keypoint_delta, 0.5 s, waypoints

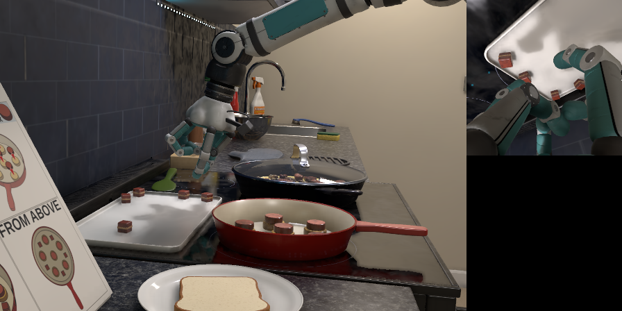R -68 196 1138, -26 97 4, -95 -26 16, 39, tips 0 28 100, 29 -9 147, 16 22 108, -16 22 108, -29 -9 147. Base. Camera 282, 1 15 99, 100 -4 0

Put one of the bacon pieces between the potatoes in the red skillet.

R485525549476497508489491514t500500500i500500500l500500500 B500500500
